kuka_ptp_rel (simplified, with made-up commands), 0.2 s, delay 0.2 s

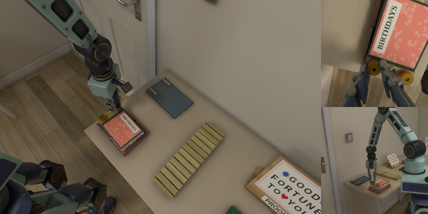R joints 35 39 8 122 -12 19 -114, 384 -186 98, 1 1 -100, -99 -11 -1, 22. Torso joints 423. Base. Camera 108 -460 676, 49 17 -86, 35 -94 2

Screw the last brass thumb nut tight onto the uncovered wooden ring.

PTP_REL {A1 -3.88, A2 0.16, A3 -4.50, A4 -0.04, A5 8.62, A6 0.19, A7 15.77}
GRIP(15.5)
